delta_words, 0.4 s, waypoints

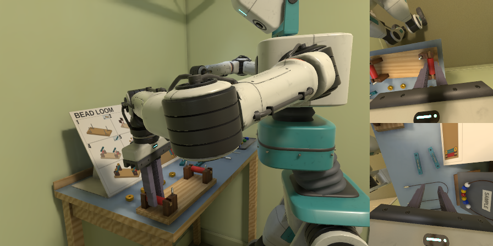R 60 236 1064, 0 100 0, -67 0 74, 43. L -87 307 584, 7 99 11, -53 13 -84, 19. Base. Camera 358, -1 18 98, 100 4 0

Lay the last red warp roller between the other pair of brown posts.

R left 1 near 1 tipaway 0 close 9 L right 0 open 28 B500500500
